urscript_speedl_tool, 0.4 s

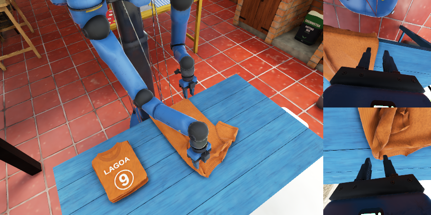R 114 813 312, 9 98 -15, 79 2 61, 36. L 105 843 749, 7 99 -12, 86 0 51, 36. Base. Camera 1676, -6 79 61, 100 7 0

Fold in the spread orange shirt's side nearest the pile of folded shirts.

speedl(in_tool([-0.004, -0.011, 0.042, -0.01, 0.05, 0.13]), a=5) # right
rq_move(159) # right
speedl(in_tool([0.000, 0.000, 0.000, 0.00, 0.00, 0.00]), a=5) # left
rq_move(157) # left
set_base([0.000, 0.000, 0.000])
